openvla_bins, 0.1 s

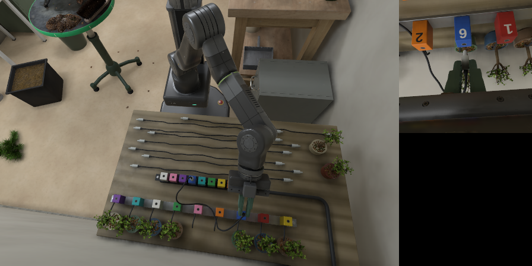R 133 232 596, -6 95 30, 99 9 -11, 11. Base. Camera 740, -7 -41 -91

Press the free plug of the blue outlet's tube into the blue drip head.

128 129 131 128 128 128 1 128 128 128
